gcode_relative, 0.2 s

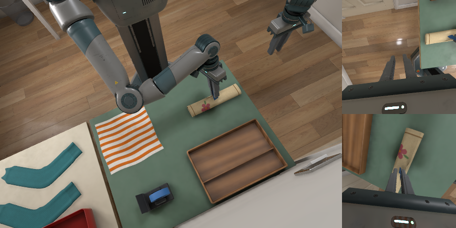R 478 164 844, 28 5 -96, -94 -18 -29, 13. L 460 442 958, 0 0 -100, 0 -100 0, 26. Base. Camera 841 -117 1702, -39 6 -92, 41 91 -11

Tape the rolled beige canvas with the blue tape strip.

T1 G91 G1 X-4.0 Y-0.4 Z-10.6 A-0.5 B4.1 C0.0 S13.1
